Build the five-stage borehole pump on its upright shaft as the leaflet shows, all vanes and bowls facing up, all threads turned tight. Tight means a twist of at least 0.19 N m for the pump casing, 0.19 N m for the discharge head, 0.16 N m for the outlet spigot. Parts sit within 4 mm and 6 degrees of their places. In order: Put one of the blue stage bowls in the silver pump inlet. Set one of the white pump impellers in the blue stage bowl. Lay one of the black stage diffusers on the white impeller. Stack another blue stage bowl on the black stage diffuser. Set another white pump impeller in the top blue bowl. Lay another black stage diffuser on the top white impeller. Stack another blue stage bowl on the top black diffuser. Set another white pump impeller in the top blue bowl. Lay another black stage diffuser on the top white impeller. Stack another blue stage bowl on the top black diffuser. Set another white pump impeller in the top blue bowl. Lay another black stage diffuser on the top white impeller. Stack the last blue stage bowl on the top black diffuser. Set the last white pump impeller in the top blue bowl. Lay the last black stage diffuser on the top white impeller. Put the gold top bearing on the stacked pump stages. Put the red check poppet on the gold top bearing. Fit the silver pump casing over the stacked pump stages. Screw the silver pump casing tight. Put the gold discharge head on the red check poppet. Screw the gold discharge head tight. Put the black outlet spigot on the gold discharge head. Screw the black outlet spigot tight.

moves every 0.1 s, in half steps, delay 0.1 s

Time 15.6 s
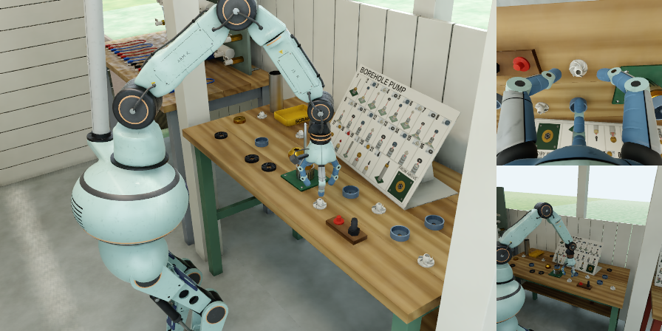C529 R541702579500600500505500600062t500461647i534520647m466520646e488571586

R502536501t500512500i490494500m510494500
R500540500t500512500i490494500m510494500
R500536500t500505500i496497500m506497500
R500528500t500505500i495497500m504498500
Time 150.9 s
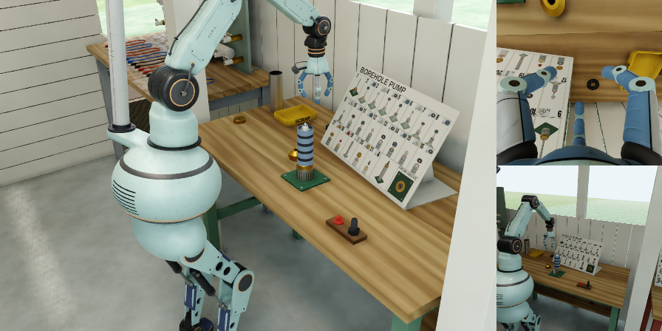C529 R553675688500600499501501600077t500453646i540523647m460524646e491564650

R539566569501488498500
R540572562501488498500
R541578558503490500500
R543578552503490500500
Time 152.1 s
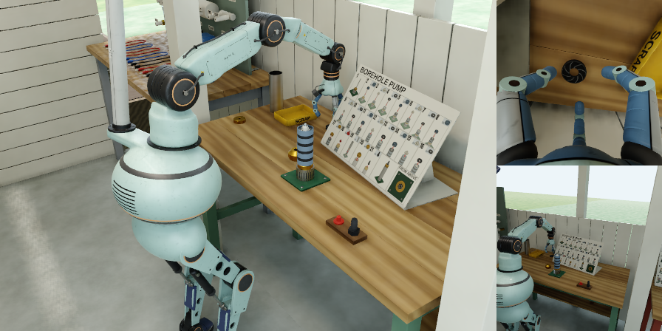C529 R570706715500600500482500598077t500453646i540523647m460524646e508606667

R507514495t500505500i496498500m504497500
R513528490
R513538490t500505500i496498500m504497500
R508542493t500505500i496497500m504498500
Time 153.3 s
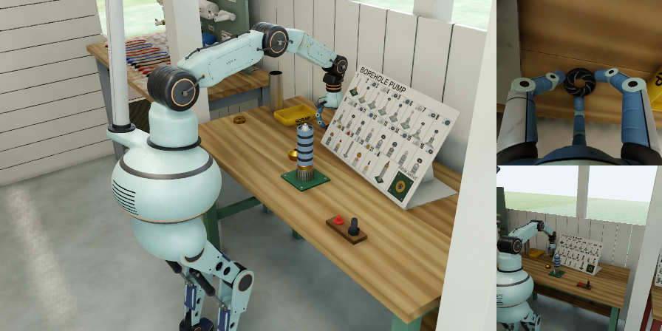C529 R573718713500600500482500598052t500468646i530517647m470517646e510615667

Rt500504500i496498500m504498500
Rt500501500i499499500m501499500
Rt500503499i494497498m505497498
Rt500507497i489494496m510494496
Rt500510496i486492495m513492495
Ri488493496m512493496
R500500500t500509497
R500498500
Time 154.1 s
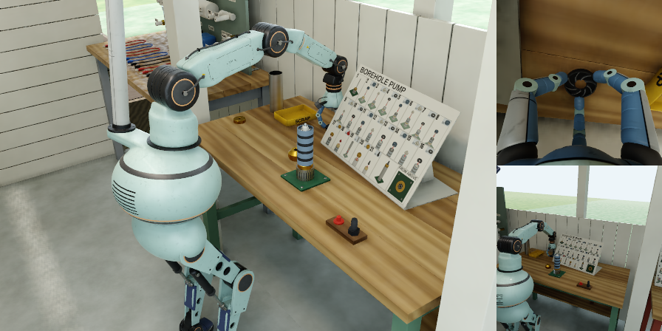C529 R573718713500600500482500598045t500471646i528516646m474515646e510615667

R500494500
R500484500
R498474499
R491458495
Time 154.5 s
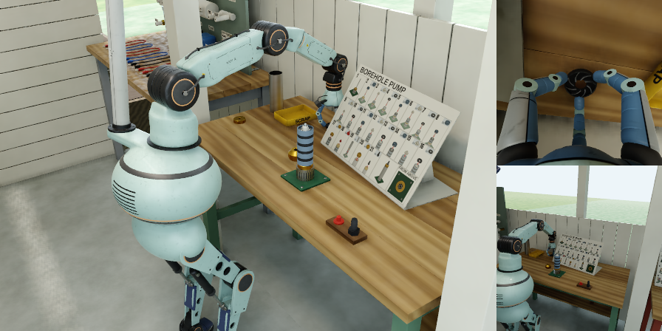C529 R573715713500600500482500598045t500471646i528516646m474515646e510613667

R483442489
R468424480
R452414470
R445408466
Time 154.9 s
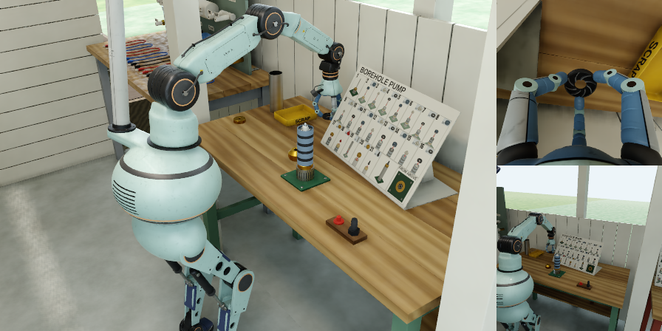C529 R567702710501600500482500598045t500471646i528516646m474515646e507599665

R446408462
R447414451
R449422439
R454434426
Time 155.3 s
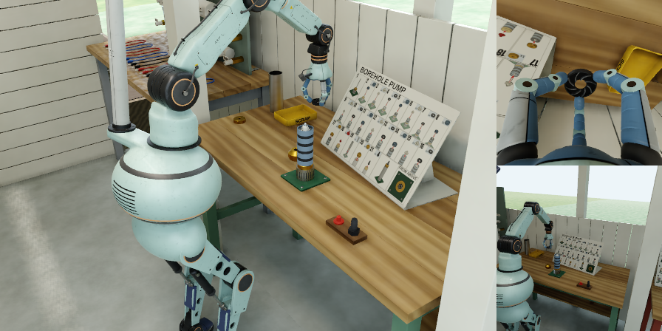C529 R555681699501600501482499598045t500471646i528516646m474515646e494571656

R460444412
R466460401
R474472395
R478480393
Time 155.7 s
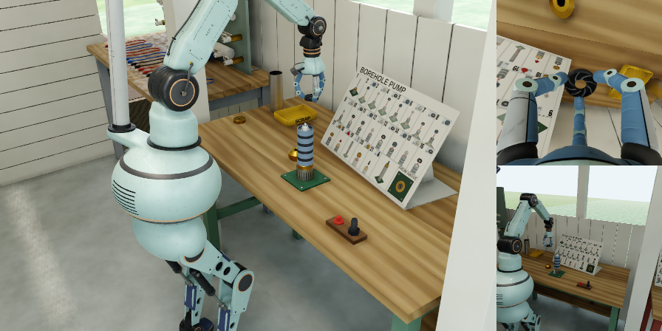C529 R547672681501600501482499598045t500471646i528516646m474515646e487559646

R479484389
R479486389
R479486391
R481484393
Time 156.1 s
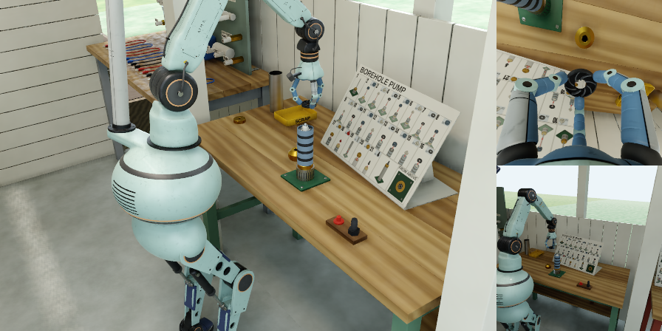C529 R542668655500600501482499598045t500471646i528516646m474515646e479549633

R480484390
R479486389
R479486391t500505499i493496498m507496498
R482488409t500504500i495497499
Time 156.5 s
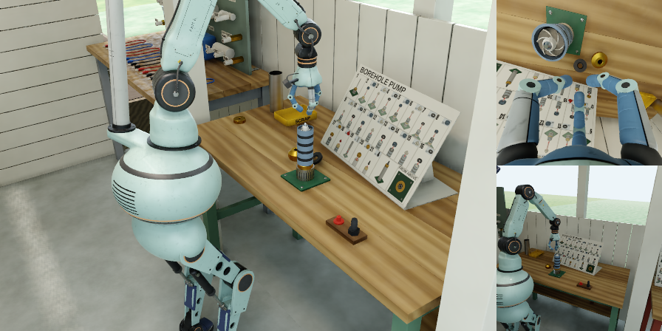C529 R538665634500600501482499598023t500480643i518510643m484509643e474545626

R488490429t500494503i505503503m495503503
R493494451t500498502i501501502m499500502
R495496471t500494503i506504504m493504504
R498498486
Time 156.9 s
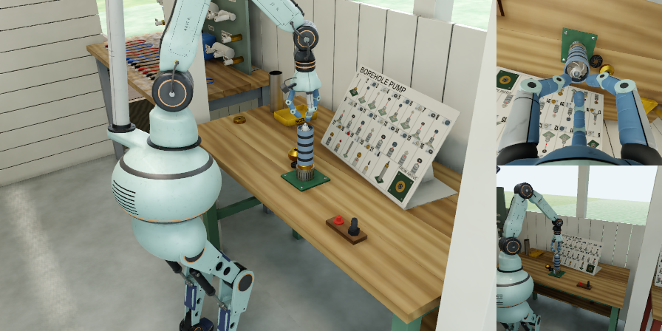C529 R535663620500600501482499598026t500478646i518511645m483510645e470543621

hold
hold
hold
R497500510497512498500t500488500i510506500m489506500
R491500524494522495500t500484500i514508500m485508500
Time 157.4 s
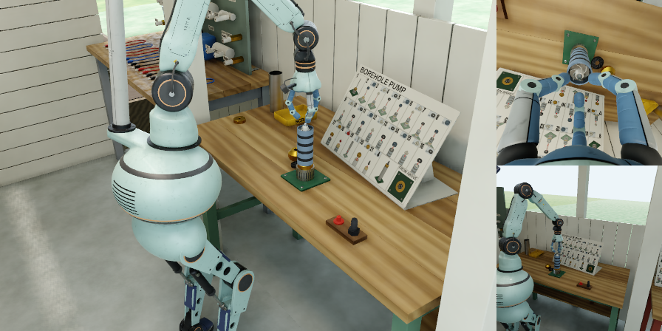C529 R535663619500600500482500598033t500475647i521513647m479512646e470543621

R485498544494526495500
R482498562494528495500m493504500
R476504578494528495500
R473514589494526495500
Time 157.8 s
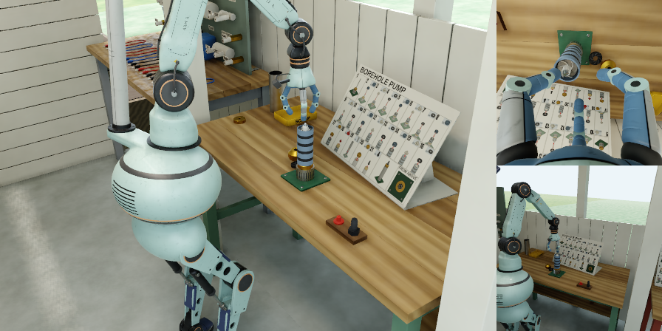C529 R532663628503600495500505600064t500460647i534520647m465520647e466542623

R478542582495526493500
R487570561497526495500
R498590529498522496500
R505602504498516496500
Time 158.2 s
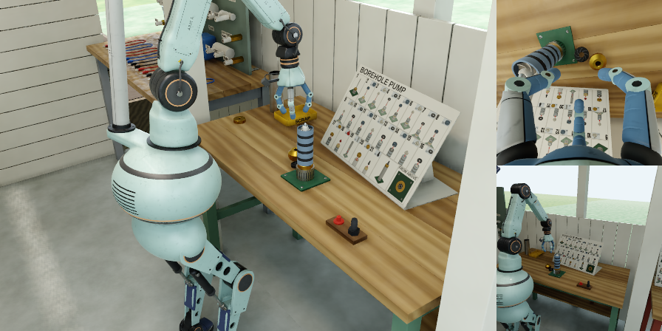C529 R528671644506599489520509598065t500459647i535521647m465520647e470544630

R509604489500508497500
R510602485
R508586483
R507570488501500498500
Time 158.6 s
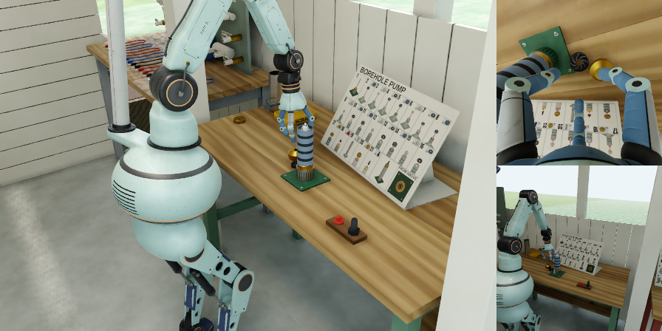C529 R529693644507599488527510596065t500459647i535521647m465520647e486555638

R505546491
R502526494
R501512498
hold
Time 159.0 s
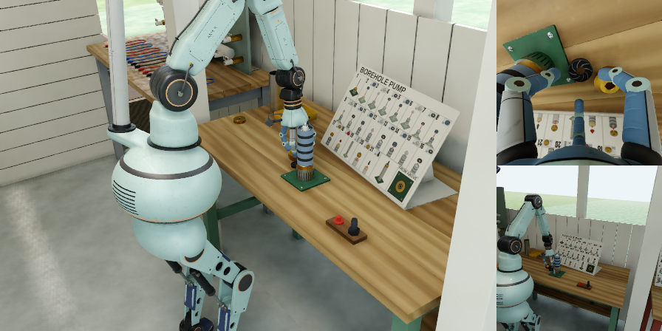C529 R530704642507599488527509596065t500459647i535521647m465520647e494562640

R500500500
hold
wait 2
R501514498500498500500t500502500i497498500m503499500
R502530497500494500500t500506499i493496499m507496499
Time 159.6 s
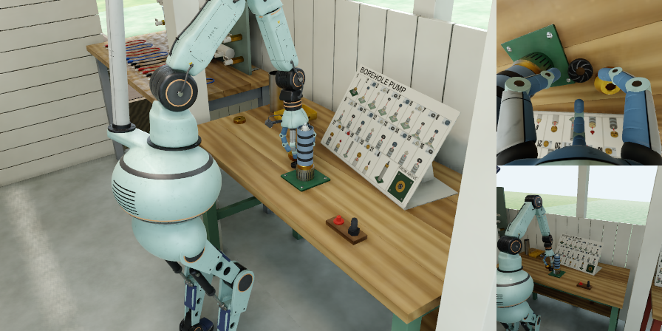C529 R530705642507599488527509596065t500459647i535521647m465520647e494562640

R504540498500494500500t500502500i498498500m503499500
R502542497499494502500t500506499i493496499m507496499
R501534498499494502500t500499500i502501500m498501500
R501526498500494500500t500499500
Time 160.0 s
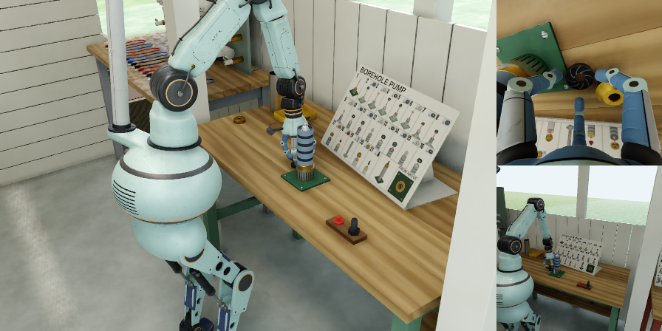C529 R531712641507599488523510597055t500463646i531518646m470518646e500568642

R503516500
R501510498
R501506498498500499500i501501501
hold
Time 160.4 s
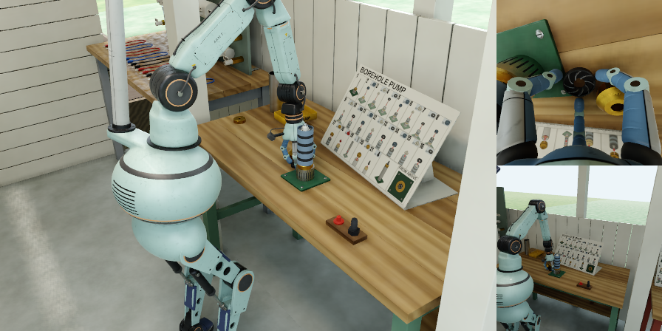C529 R531716641507599489520510597058t500463646i532518645m468519646e502570643

hold
Ri501501502
Rt500505501i497498502m504497501
Rt500511500i491495501m510494500
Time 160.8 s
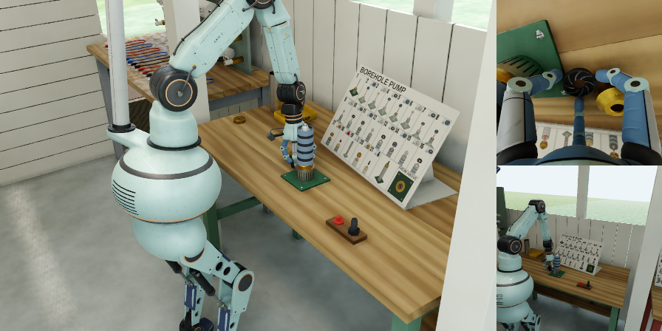C529 R531716641507599488520510597058t500463646i532518645m468519646e502571643

Rt500512500
Rt500503499i499498500m502499499
Rt500506498i496497498m505498498
Rt500509497i491495496m510495496
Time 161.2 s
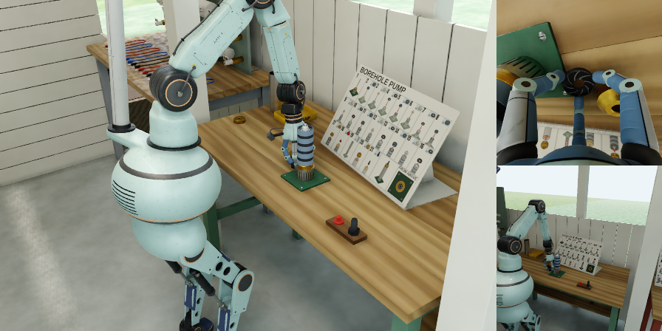C529 R531716641507599487520511597048t500467647i527516647m473515647e502570643

Rt500511497i489494496m511494496
R502504501
R502502501
R502500501
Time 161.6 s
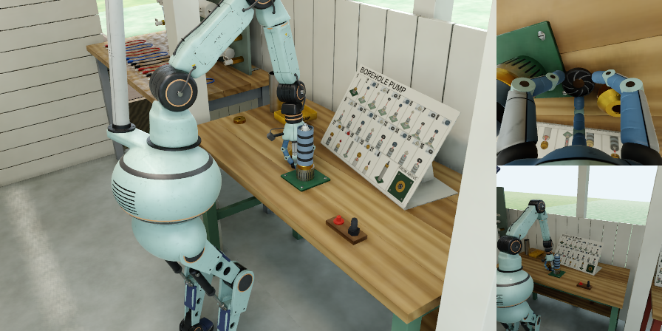C529 R531716641507599487521511597046t500467646i527515646m475514646e502571643

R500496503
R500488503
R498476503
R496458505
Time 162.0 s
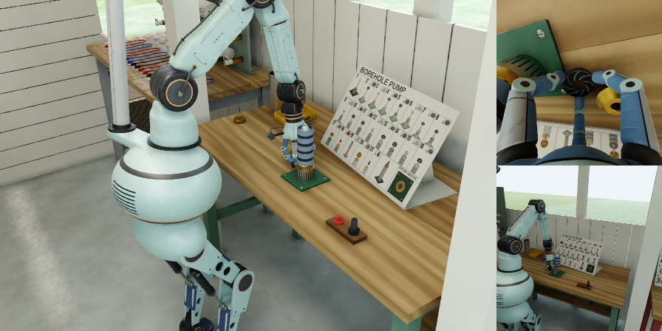C529 R531715641508599488520510597045t500468646i527515646m475515646e501570643

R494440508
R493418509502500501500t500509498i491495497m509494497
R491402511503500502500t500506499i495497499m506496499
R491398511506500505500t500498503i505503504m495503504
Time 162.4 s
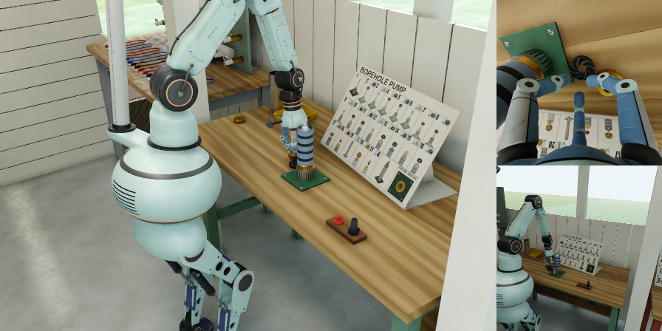C529 R530702643508599488520510597025t500477644i517510642m484509643e492560640

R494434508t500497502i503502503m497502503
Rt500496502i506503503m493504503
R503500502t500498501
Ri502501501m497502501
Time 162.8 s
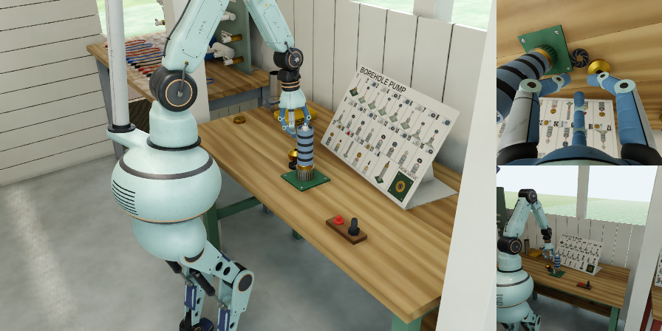C529 R529688644506599491520508598029t500476646i519511645m481510645e482552635

hold
Rt500497500i503502501m497502501
R498508499502504501500t500485500i513508500m487508500
R497522498503508502500t500480500i518510500m482511500
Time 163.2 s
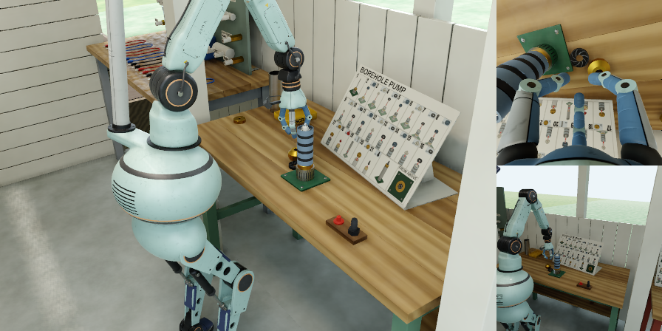C529 R529688644506599491520508598034t500474647i522513646m478512646e482552635

R497538495506514502500m485509500
R495548493508518503500i509505500
R493554492509520505500t500497500
R493554492509520505500
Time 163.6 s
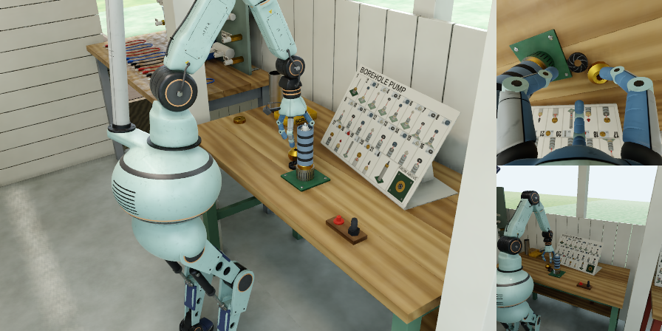C529 R528696644503600494529505595073t500455647i538522646m462522647e488556636

R495542493508516503500
R497528495506512502500
R498514499
hold
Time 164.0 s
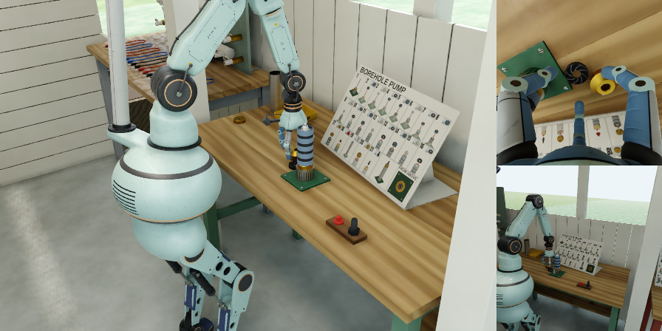C529 R527705642500600499541501591075t500454647i540523647m461523647e495561637

hold
hold
R500522500
R501544498
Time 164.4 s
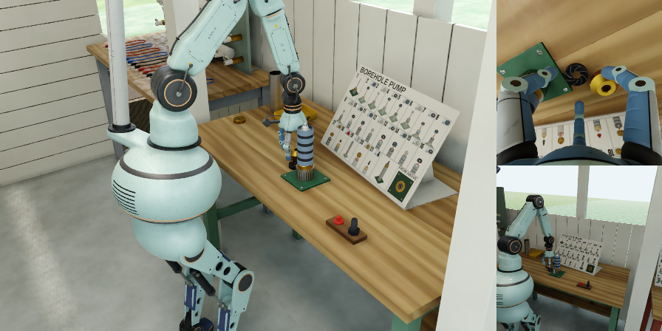C529 R527706642500600500541500591075t500454647i540523647m461523647e496562637

R503548500
R502542501
R500532500
R500520500
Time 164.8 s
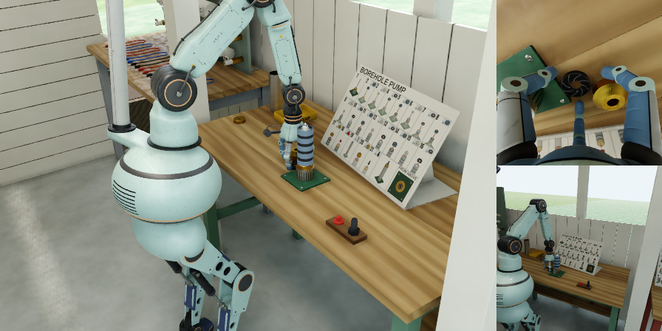C529 R527716642500600500541501591075t500454647i540523647m461523647e502569639

hold
hold
Rt500505500i496498500m504498500
hold
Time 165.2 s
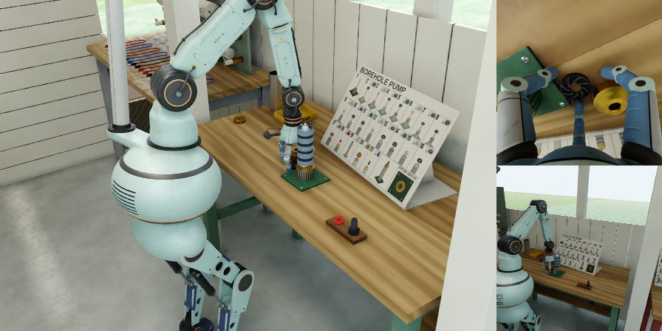C529 R527717642500600500541500591075t500454647i540523646m461523646e503570639

Rt500505500
Rt500505500i496498500m504498500
R498504499t500505500i496498500m504498500
Rt500505500i496498500m504498500
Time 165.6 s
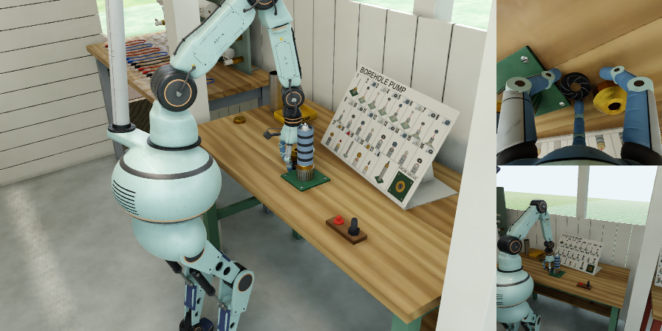C529 R527717642500600500541500591067t500461647i538521646m463521647e503570639

Rt500506500i496498500m504498500
Rt500506500i496498500m504498500
Rt500506500i496498500m504497500
Rt500506500i496498500m499500500
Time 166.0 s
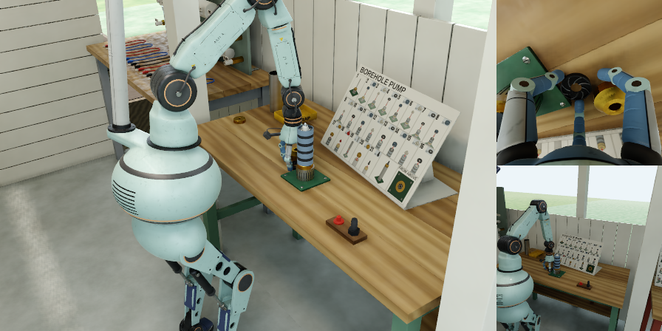C529 R527717642500600500541500591059t500466647i534520646m466520647e503570639

Rt500506499i496498500m499500500
Rt500506499i496498500
R500502503t500502499i496497500
R502500501t500499500
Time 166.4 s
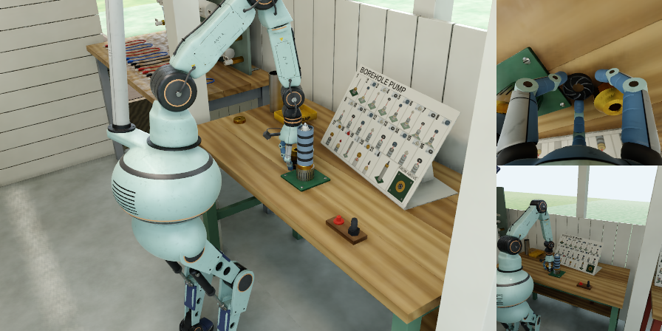C529 R527717642500600500541500591054t500471647i531518646m465520646e503570639

Ri496498500
Ri496498500
Ri496498500
Ri496498500
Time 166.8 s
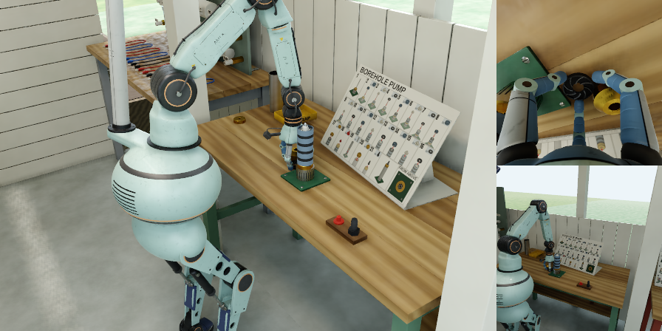C529 R527717642500600500541500591051t500469647i526515646m465520646e503570639

Ri496498500
Ri496498500
Ri496498500
Ri496498500
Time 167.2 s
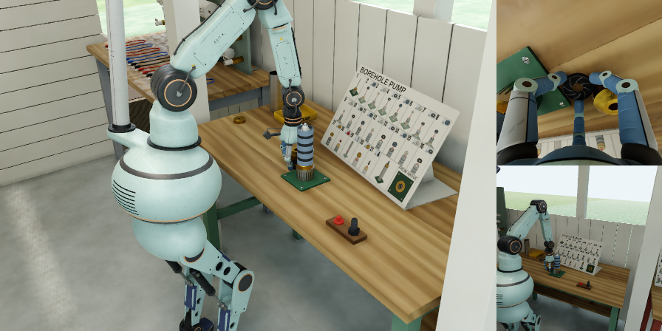C529 R527717642500600500541500591048t500469647i522513647m465520646e503570639

Rt500503499i497498499m504498499
R500500500t500506498i494496497m508495498
R500498500t500510497i490494495m513493497
R500494500
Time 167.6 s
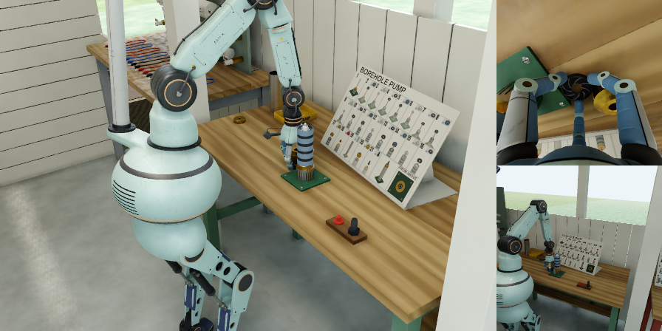C529 R527717642500600500541500591045t500471646i520511646m466519646e503570639

R500492500i491496496
R498486499
R498476499
R500458500
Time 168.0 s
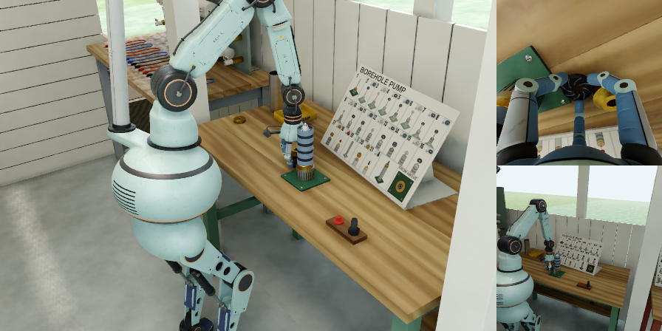C529 R527714642500600500541500591044t500472646i520511646m466520646e502569639

R500444500
R500424500
R500406500
R500398500
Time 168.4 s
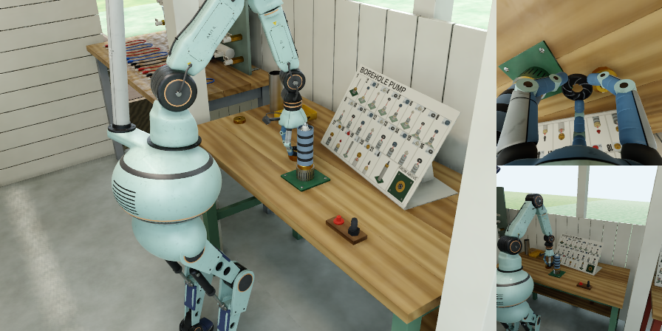C529 R527700642500600500541500591044t500472646i520511646m466520646e494560636

R500398500
R501400498
R501402496
R503402487
